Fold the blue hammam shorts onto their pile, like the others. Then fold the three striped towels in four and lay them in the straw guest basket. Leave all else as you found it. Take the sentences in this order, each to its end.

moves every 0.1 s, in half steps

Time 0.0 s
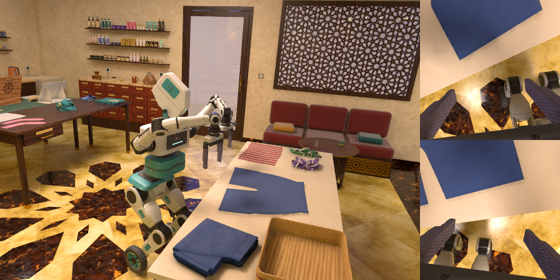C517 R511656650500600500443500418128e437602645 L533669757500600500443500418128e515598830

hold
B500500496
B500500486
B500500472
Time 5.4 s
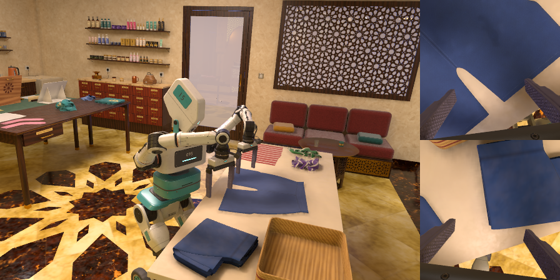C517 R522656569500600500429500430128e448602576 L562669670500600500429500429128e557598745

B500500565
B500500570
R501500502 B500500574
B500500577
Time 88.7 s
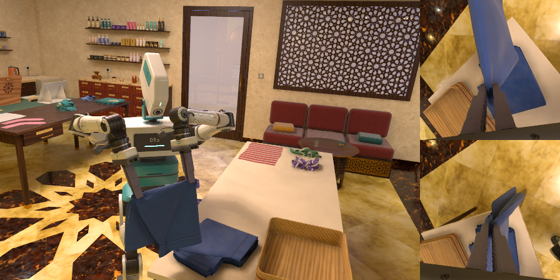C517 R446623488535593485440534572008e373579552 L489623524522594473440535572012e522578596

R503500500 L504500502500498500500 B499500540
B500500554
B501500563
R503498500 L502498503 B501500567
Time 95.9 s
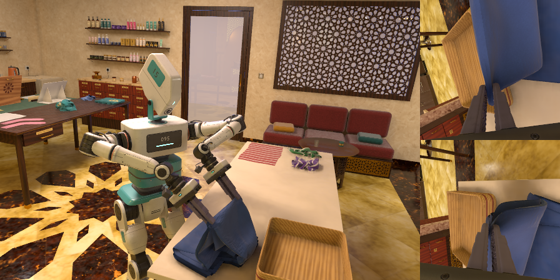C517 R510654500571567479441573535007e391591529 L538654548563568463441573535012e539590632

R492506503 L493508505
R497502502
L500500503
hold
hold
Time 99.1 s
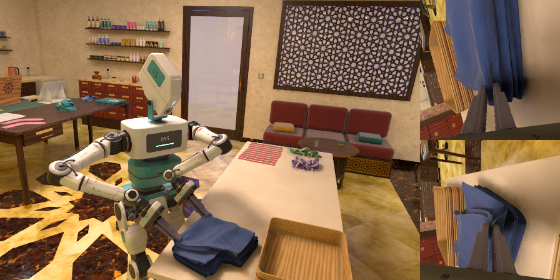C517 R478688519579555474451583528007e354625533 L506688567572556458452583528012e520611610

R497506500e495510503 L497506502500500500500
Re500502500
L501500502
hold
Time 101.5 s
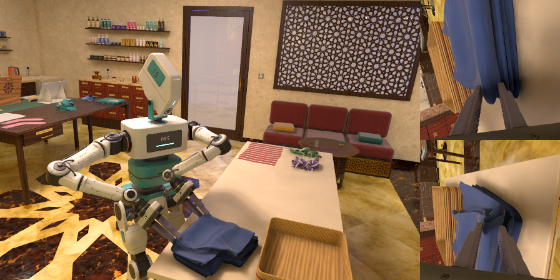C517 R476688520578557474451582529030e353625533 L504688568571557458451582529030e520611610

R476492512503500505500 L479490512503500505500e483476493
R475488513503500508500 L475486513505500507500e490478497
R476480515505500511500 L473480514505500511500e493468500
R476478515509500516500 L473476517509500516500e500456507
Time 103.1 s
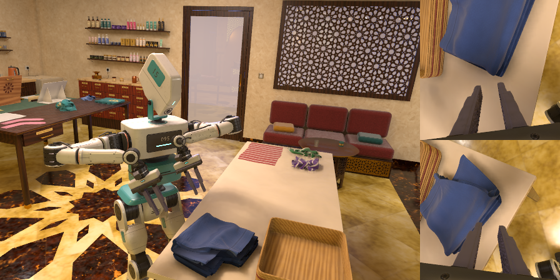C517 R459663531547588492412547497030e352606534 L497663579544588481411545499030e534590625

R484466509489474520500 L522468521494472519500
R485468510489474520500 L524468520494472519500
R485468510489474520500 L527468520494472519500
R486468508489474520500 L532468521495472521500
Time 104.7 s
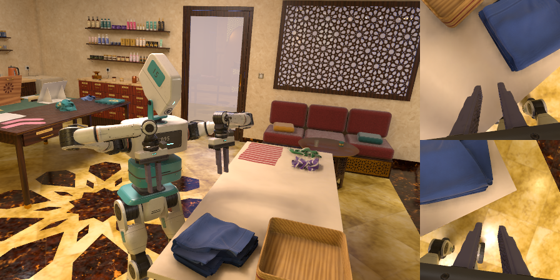C517 R450642536510598486421500439030e370587532 L524642593510598486421500439030e554592665

L500500500
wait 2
B500500502
B500500507
B500500513
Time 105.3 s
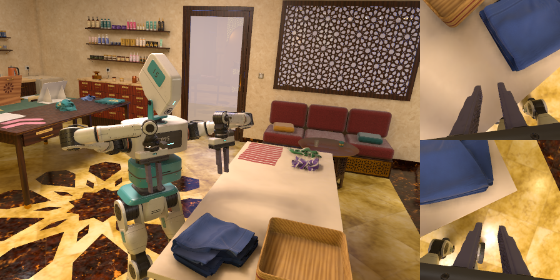C517 R451642536511598486421500439030e371587532 L524642593511598486421500438030e554592666

B500500518
B500500523
L501500502 B500500528
B500500533
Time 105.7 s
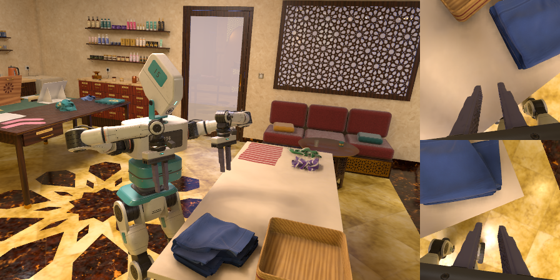C517 R457642538511598487425500434030e379587528 L527642599511598487425500434030e553592674

R501498502 B500500538
B500500542
B500500547
B500500551
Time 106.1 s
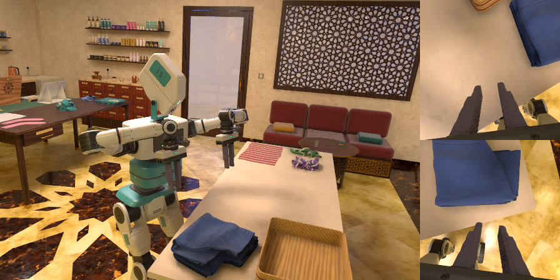C517 R473642544513598489435500424030e395587523 L533642614513598489435500424030e549592691

B500500555
B500500559
R503500500500498500500 B500500563
L500500503 B500500567
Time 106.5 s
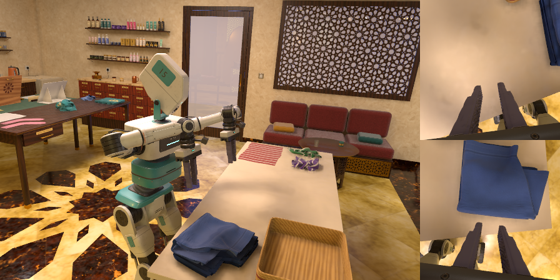C517 R488642552515599491447500415030e418587520 L537642631515598491447500415030e539592712

B500500570
B500500573
B500500575
B500500577
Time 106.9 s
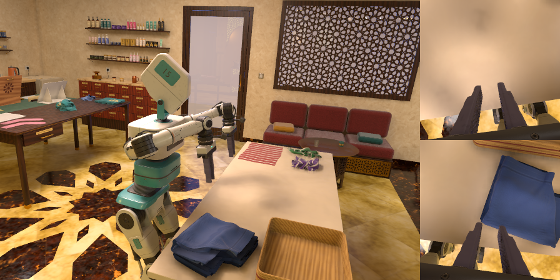C517 R508642568516599494467500406030e447587522 L539642655516598494466500406030e523592736

B500500580
L500500500500498500500 B500500582
B500500583
B500500584
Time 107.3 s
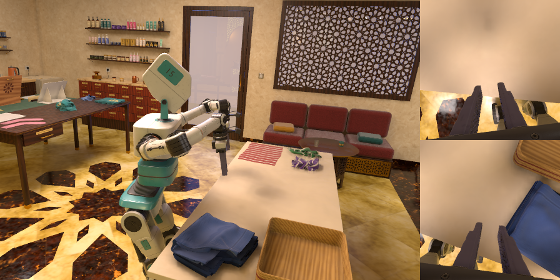C517 R528642594517599499494500400030e478587531 L533642686518598499494500400030e499592757

B500500585
B500500586
B500500586
B500500585
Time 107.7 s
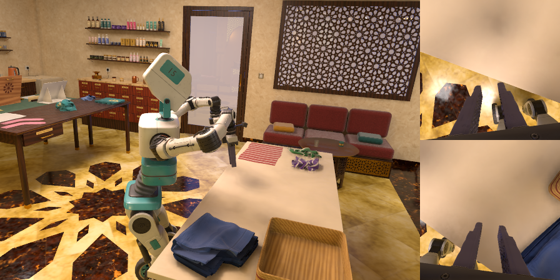C517 R539642622517599503521500402030e507587549 L520642713517598503521500402030e468592772

B500500585
B500500585
B500500584
B500500582
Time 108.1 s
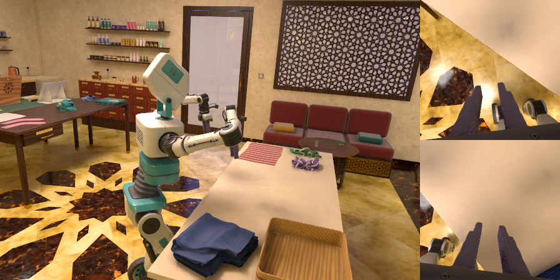C517 R542642648516599507542500409030e530587573 L503642732516598507542500409030e436592779

B500500580
B500500578
B500500576
B500500574
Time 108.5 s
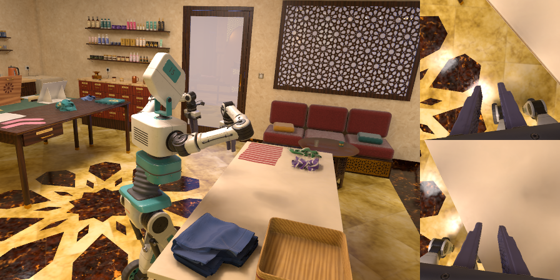C517 R538642680513599511565500424030e546587600 L478642750514598511565500424030e404592778

B500500571
B500500568
B500500564
B500500560
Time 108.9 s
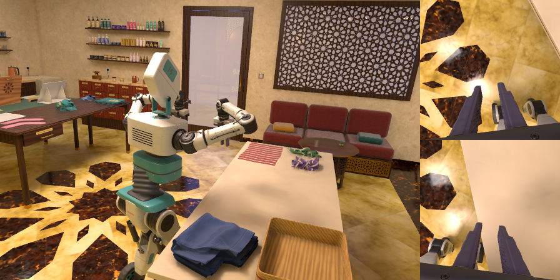C517 R530642700511599513578500437030e553587626 L458642758511598513578500437030e378592771

B500500557
B500500553
B500500549
R500500497 L502500499 B500500544
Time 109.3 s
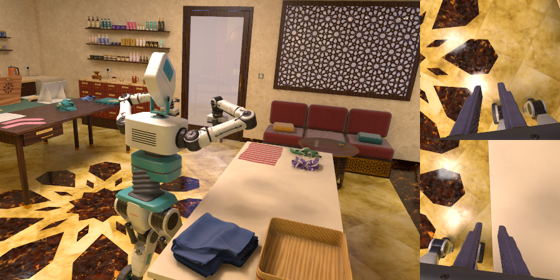C517 R519642719508599515588500453030e556587647 L438642762509598515588500453030e359592761

B500500539
B500500534
B500500530
B500500525
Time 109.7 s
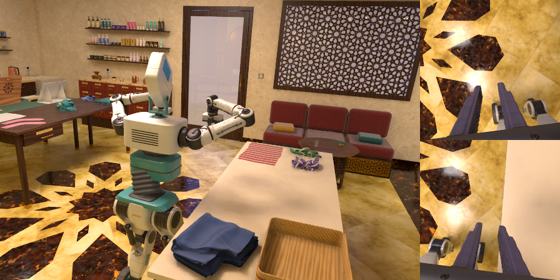C517 R511642728507599516593500463030e555587661 L426642763507598516593500463030e348592753

B500500520
L501500502500502500500 B500500515
R502500499500502500500 L503500500 B500500510
hold
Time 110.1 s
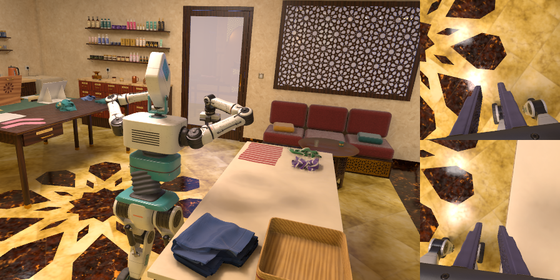C517 R507642732506599516594500467030e555587667 L420642763506598516594500467030e343592749

B503500500
B508500500
R501502502 B516500500
B523500501
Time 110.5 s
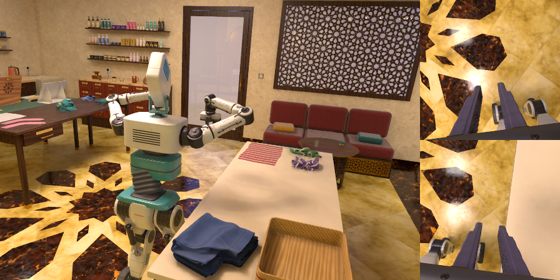C517 R508642734506598516594500467030e556587671 L421642765506598517594500467030e344592753

B530500501
B536500501
B543500500
B548500500
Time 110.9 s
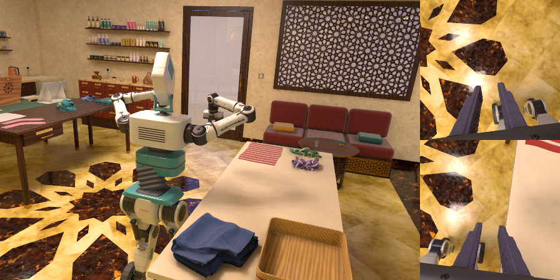C517 R513642750506598516594500467030e561587685 L426642780506598517594500467030e349592767

B553500501
B558500501
B562500501
B565500501
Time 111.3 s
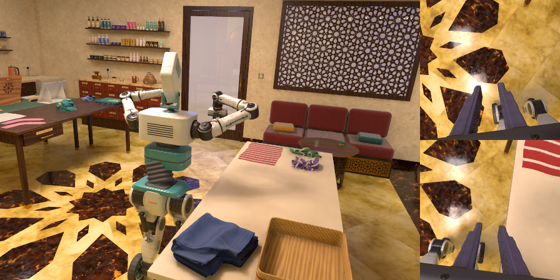C517 R521642774506598516594500467030e569587709 L434642804506598517594500467030e357592790

B568500501
B570500501
B571500501
B572500501
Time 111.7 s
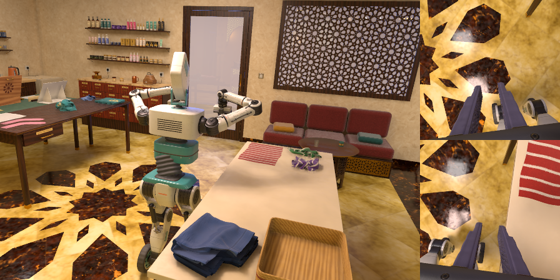C517 R531642803506599516595500467030e579587739 L444642833506598516595500467030e366592819

B572500501
B571501502
B569501502
B567500501
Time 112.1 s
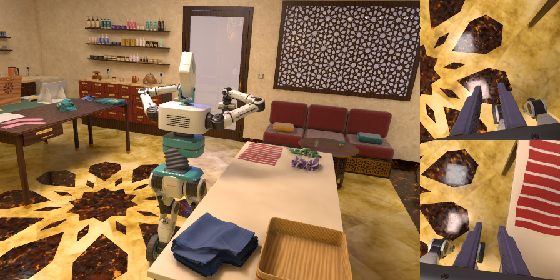C517 R539642829506599516595500468030e588587769 L452642859506598516595500468030e376592848

B564500501
B560500501
B556500501
B551500501
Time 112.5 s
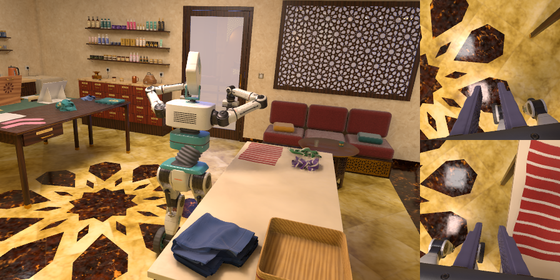C517 R549642859506599516595500468030e597587795 L461642888506598516595500468030e384592873

B546500500
B540500500
B534500501
B527500501
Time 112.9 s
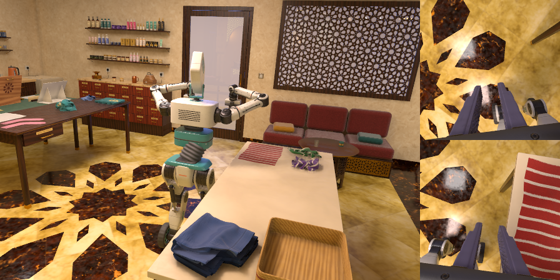C517 R554642874506599516595500468030e602587812 L466642904506598516595500468030e389592890

B521500500
B514500500
hold
hold
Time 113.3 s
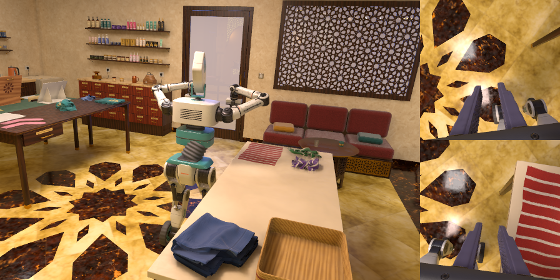C517 R556642882506599516595500468030e604587818 L469642912506599516595500468030e391592897

hold
hold
hold
hold
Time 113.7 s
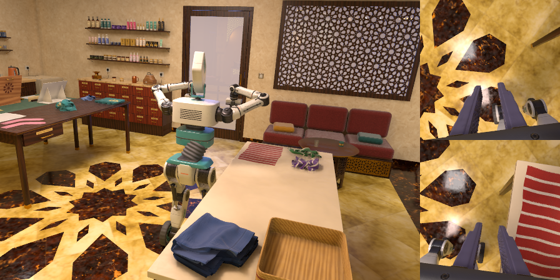C517 R556642882506599516595500468030e604587818 L468642911506598517595500468030e391592896

hold
B501500500
B507500500
B517500500
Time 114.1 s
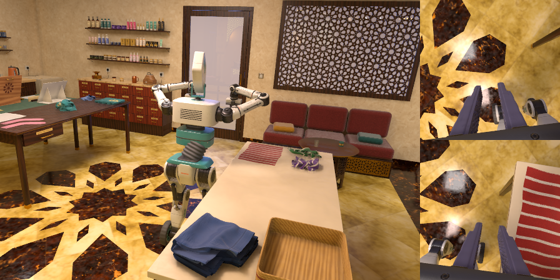C517 R556642882506598516595500468030e605587819 L468642912506598517595500468030e391592897

B528500500
B538500500
B546500501
B553500501
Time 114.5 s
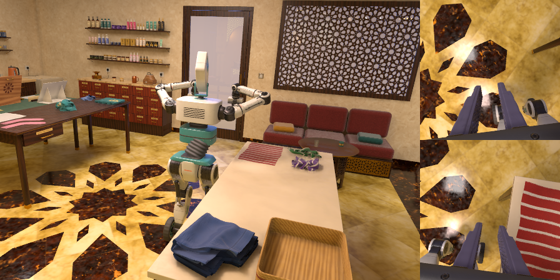C517 R562642900506598516595500468030e609587834 L474642929506598517595500468030e396592912

B559500501
B564500500
B567500500
B567500501
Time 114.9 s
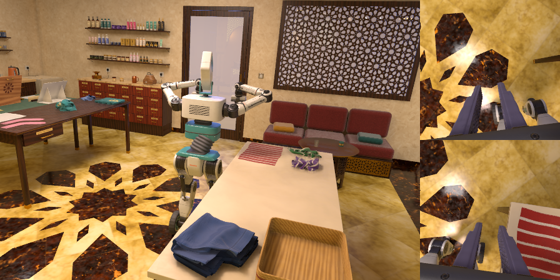C517 R571642927506599516595500468030e618587860 L483642956506598517595500469030e405592938

B566500501
B563500501
B558500500
B552500500
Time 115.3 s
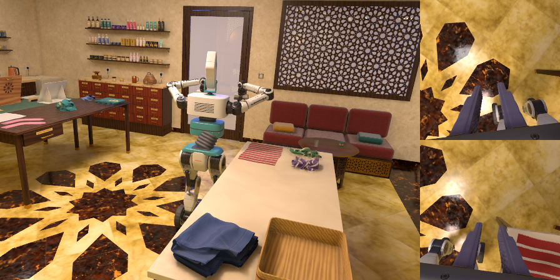C517 R579642953506599516595500469030e626587887 L491642982506598516595500469030e413592964

B545500500
B537500501
B528500501
B517500500
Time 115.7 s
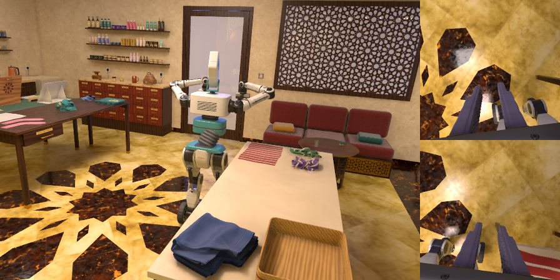C517 R583642967506599516595500469030e632587903 L495642996506599516595500469030e418592980

B507500499
B501500497
B499500491
B500500483
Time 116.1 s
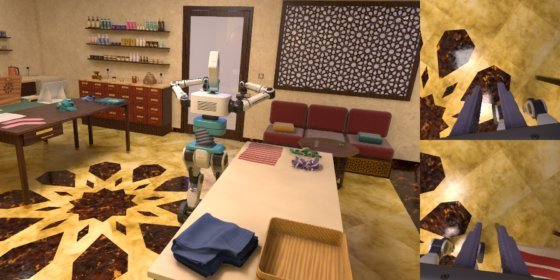C517 R585642967506599516594500467030e632587903 L498642997506598516594500467030e420592983

B501500476
L503500500 B502500470
R502500499 B502500464
B502500457
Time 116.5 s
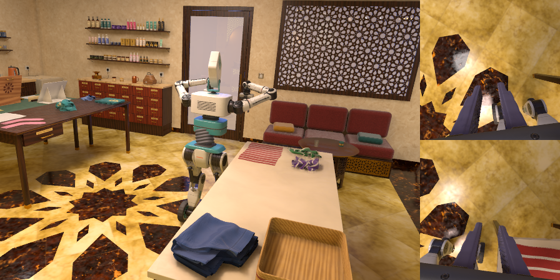C517 R593642959507599515591500458030e634587892 L509642998508598516591500458030e429592990

B502500451
B502500446
B502500441
B502500436
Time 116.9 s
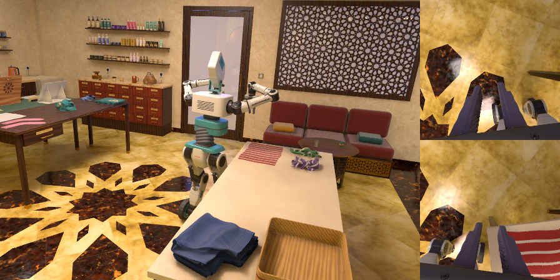C517 R603642946510599514584500445030e634587871 L526642996510598514584500445030e448592999

L502500499 B502500432
R500500497 B502500428
B502500425
B503500422
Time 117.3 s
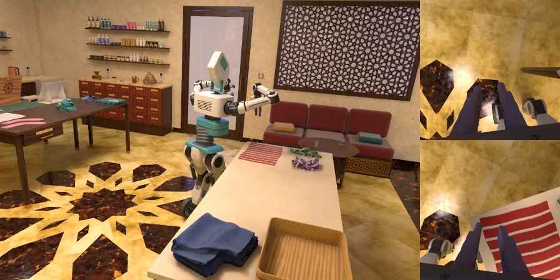C517 R616642920513599512568500426030e628587844 L553642988513598512568500426030e475592999

B503500420
B503499418
B503499417
B503500416
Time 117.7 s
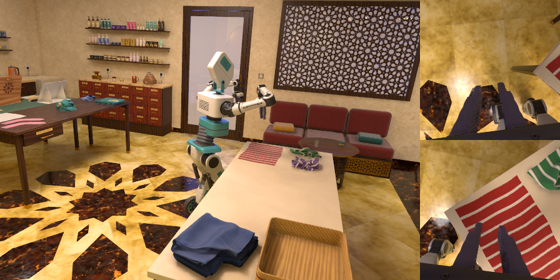C517 R622642892515598508547500412030e615587816 L579642973515598508547500412030e508592999

B502500416
B502500416
B503500418
B503500420
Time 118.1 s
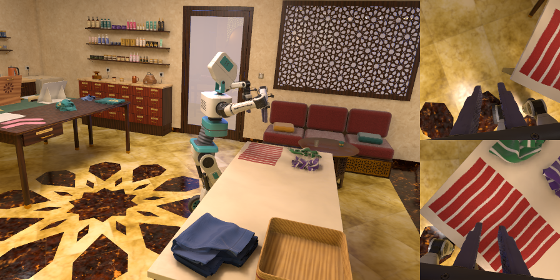C517 R621642863517598504523500403030e595587791 L599642953517598504523500403030e542592999

B503500422
B502500424
B502500427
B502499432
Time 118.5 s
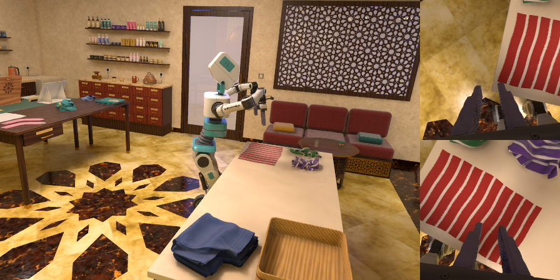C517 R613642838517598500501500400030e571587773 L613642930517598500501500400030e571592999

B503499436
B502500441
R501500502 B502500445
B502500451
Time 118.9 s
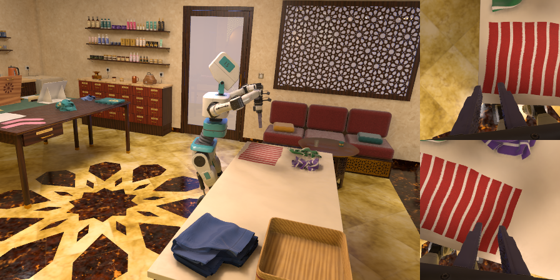C517 R604642820517598497483500401030e550587764 L620642911517598497483500401030e591592987

B502500457
L501500502 B501500463
B501500469
B500500476
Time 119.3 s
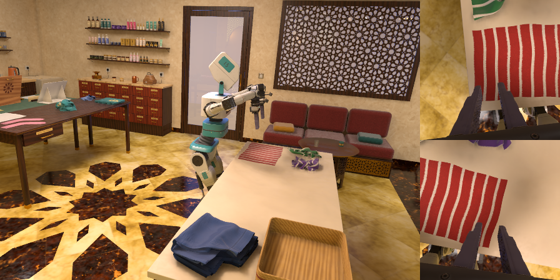C517 R597642811517598495474500404030e536587760 L622642900517598495474500404030e603592976

B500500483
R501500502 L500500503 B500500490
hold
hold
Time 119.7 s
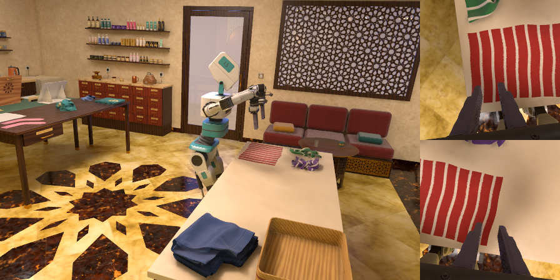C517 R595642808516599495470500405030e532587759 L622642897517598495470500405030e606592973

hold
hold
R500500500500500500512 L500500500500500500512
R500500500500502500500 L501500502500502500500
R500500500500506500500 L502500503500506500500
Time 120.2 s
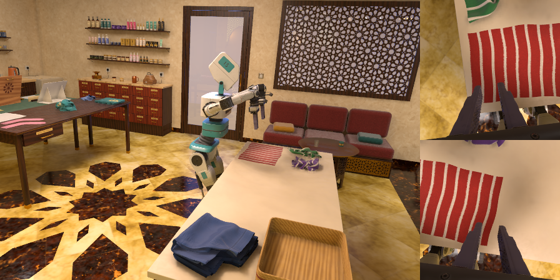C517 R595642808516599495469500405030e532587759 L622642897517598494469500405030e606593974

R502500499501510502500 L505502504501510502500
R503502498501516502500 L508502504501516502500
R503506498504522502500 L510504507504522502500
R504508499504528502500 L511508509504526502500
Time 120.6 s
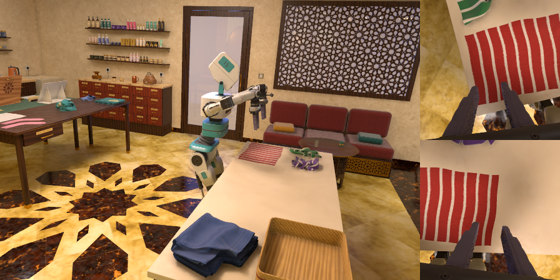C517 R595643808514599494456501410042e533587759 L624643898514599494456501410042e606594975

R506512498504532502500 L514512510504530502500
R505516497504532502500 L515516511504534502500
R505520497504534502500 L515520511504536502500
R505522497505534504500 L514522510505534504500
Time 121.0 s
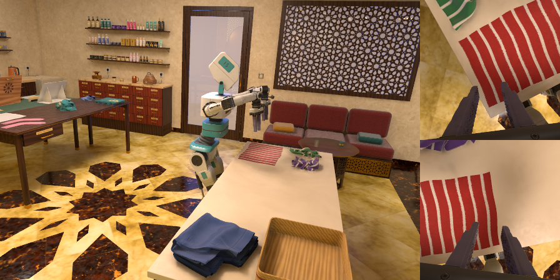C517 R597646807511599494435502424042e535587760 L627647901511599494435502424042e606597976

R505526497505534504500 L514526510505534504500
R505530497502534503500e507500503 L514530510504534502500
R504532499502534503500 L514532510504534502500
R504534499504534502500 L511534509504534502500
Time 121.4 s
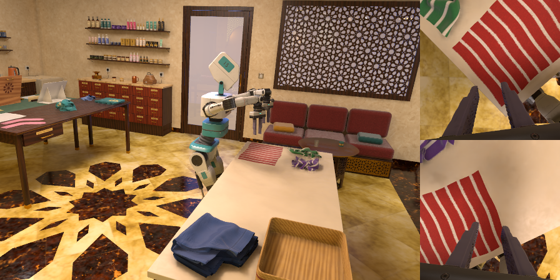C517 R598653807506600494417502444042e537588761 L630653903507600495417503444042e607601977

R505538497504534502500 L511538509504534502500
R504540495504534502500 L511540509505534504500e501512502
R503542498505534504500 L512542506505534504500
R503542498505534504500 L512542506504536502500
